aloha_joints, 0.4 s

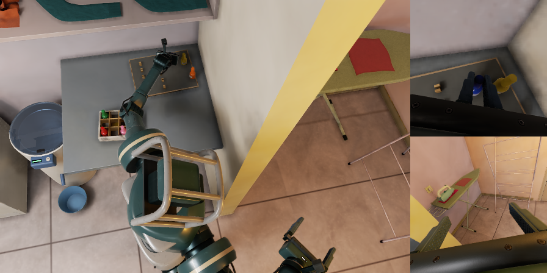R joints 23 66 41 142 -95 90 33, 353 -315 485, 91 24 -33, 24 -97 -5, 110. L joints 8 51 20 62 -150 44 16, 451 766 81, 54 54 -64, 71 -70 0, 17. Torso joints 483. Base. Camera -42 -220 1433, 27 33 -91, 85 -52 6
[0.147, 0.887, 0.351, 1.077, -2.620, 0.773, 0.280, 0.15, 0.407, 1.158, 0.718, 2.480, -1.651, 1.567, 0.580, 1.00, 0.483, 0.000, 0.000, 0.000]

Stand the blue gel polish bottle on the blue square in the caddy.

[0.134, 0.902, 0.365, 1.115, -2.615, 0.809, 0.293, 0.09, 0.407, 1.156, 0.720, 2.480, -1.650, 1.568, 0.579, 1.00, 0.483, 0.000, 0.000, 0.000]
